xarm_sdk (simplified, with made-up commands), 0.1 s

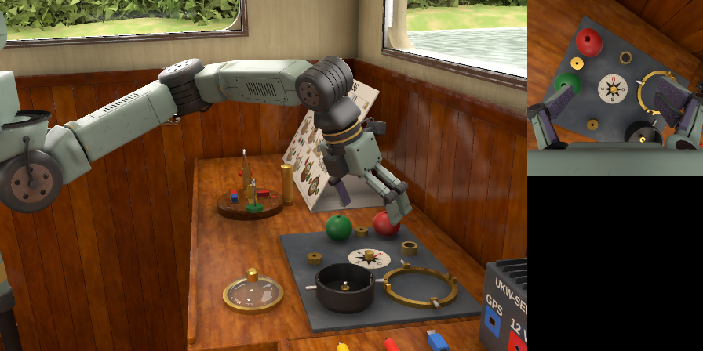R 815 -178 917, 37 1 -93, 34 -93 12, 120. Base. Camera 437 -937 1266, 22 92 -32, 97 -25 -4
arm.set_servo_cartesian([814.9, -178.3, 917.4, 172.6, -20.3, 22.6])
arm.set_gripper_position(850)
base.move(0.0, 0.0, 0.0)

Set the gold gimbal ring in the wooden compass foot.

arm.set_servo_cartesian([823.0, -231.4, 910.4, 175.6, -15.0, 25.2])
